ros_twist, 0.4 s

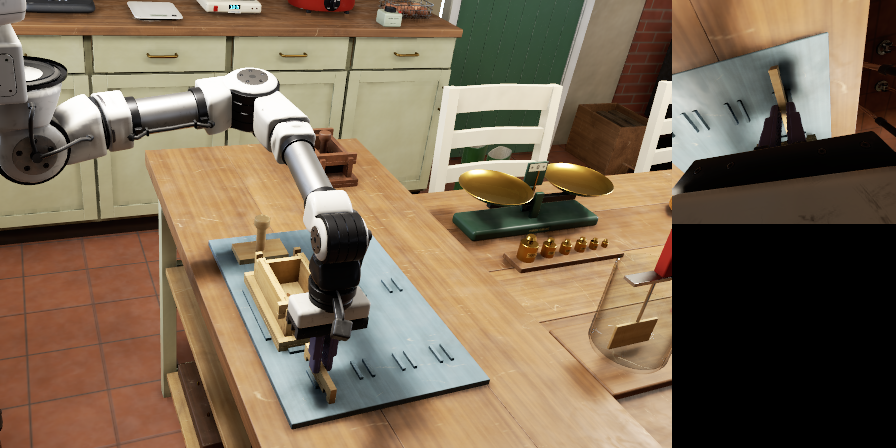R 578 -352 46, -1 0 -100, -99 12 1, 9. Base. Camera 139 -1009 748, 48 72 -50, 87 -49 12

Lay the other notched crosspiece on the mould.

twist: {linear: {x: 0.000, y: 0.000, z: 0.057}, angular: {x: 0.00, y: 0.00, z: 0.00}}
gripper: {position: 0.000}
cmd_vel: {linear: {x: 0.000, y: 0.000}, angular: {z: 0.000}}
